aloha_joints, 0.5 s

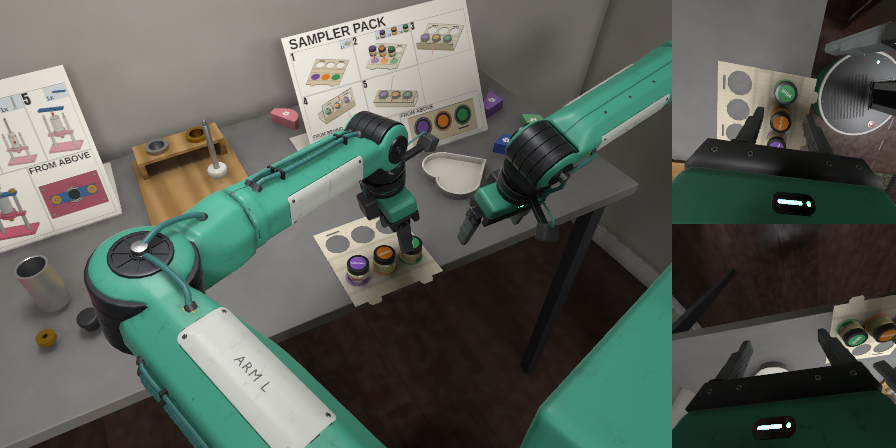R joints 101 60 -110 140 -112 81 -81, 435 -251 66, 29 -8 -95, 28 96 0, 97. L joints 94 8 -98 92 98 -72 155, 528 -114 79, -5 -19 -98, -96 28 0, 58. Torso joints 523. Camera 109 334 716, 56 -43 -71, -65 -76 -5
[1.647, 0.145, -1.705, 1.598, 1.718, -1.264, 2.714, 0.53, 1.767, 1.041, -1.919, 2.439, -1.953, 1.418, -1.414, 0.88, 0.523]

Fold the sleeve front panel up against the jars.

[1.503, 0.405, -1.597, 1.695, 1.798, -1.081, 2.501, 0.53, 1.661, 0.654, -1.890, 2.381, -2.073, 1.513, -1.072, 0.88, 0.524]
